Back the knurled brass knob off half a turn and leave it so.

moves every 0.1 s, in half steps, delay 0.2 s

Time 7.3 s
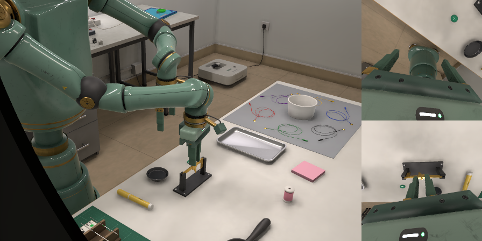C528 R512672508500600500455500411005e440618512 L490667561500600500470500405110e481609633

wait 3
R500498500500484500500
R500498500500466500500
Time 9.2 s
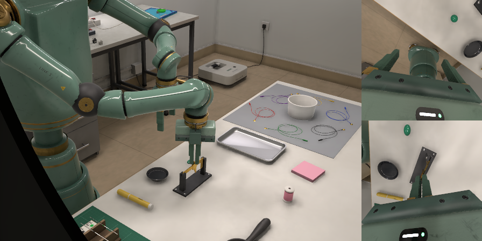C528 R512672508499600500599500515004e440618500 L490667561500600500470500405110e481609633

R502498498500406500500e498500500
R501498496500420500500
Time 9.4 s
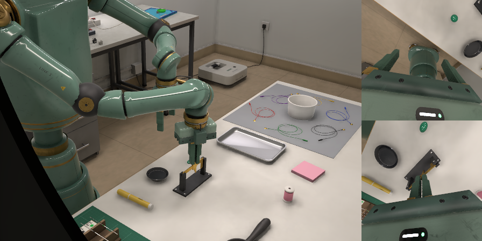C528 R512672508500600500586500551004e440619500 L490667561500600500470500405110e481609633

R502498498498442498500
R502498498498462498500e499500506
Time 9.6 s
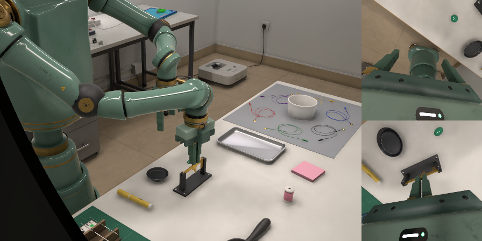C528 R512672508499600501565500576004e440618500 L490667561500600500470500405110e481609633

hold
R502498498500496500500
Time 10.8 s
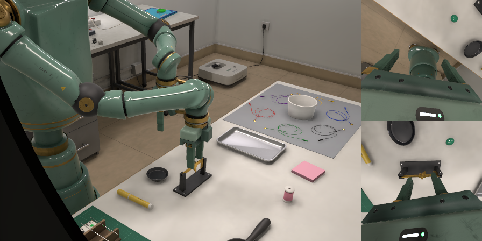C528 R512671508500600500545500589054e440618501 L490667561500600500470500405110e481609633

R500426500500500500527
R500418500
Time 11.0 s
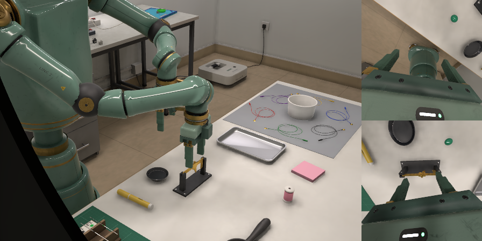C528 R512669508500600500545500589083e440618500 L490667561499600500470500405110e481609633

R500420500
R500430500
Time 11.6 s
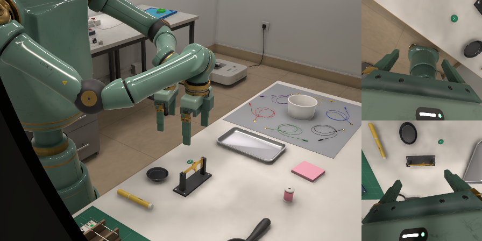C528 R512646508501600500545500590110e445611492 L490667561499600500470500405110e481609633

hold
hold
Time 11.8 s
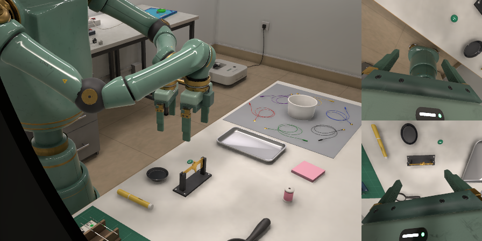C528 R512644508500600500545500589110e445611492 L490667561500600500470500405110e481609633

hold
hold
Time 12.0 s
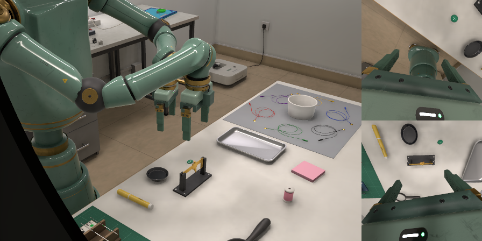C528 R512644508500600500545500589110e445611492 L490667561499600500470500405110e481609633

hold
hold
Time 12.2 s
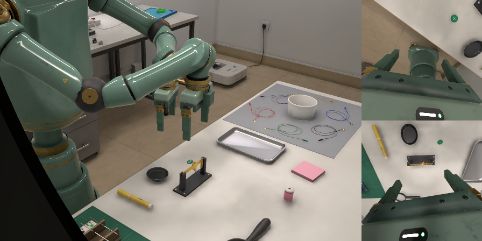C528 R512644508500600500545500589110e445611492 L490667561500600500470500405110e481609633

hold
hold
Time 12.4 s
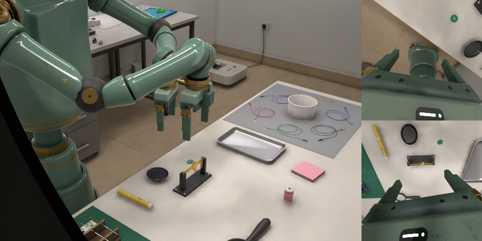C528 R512644508500600500545500589110e445611492 L490667561500600500470500405110e481609633

hold
hold
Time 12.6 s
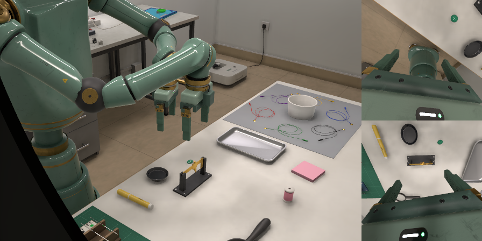C528 R512644508500600500545500589110e445611492 L490667561500600500470500405110e481609633

R500498500
done
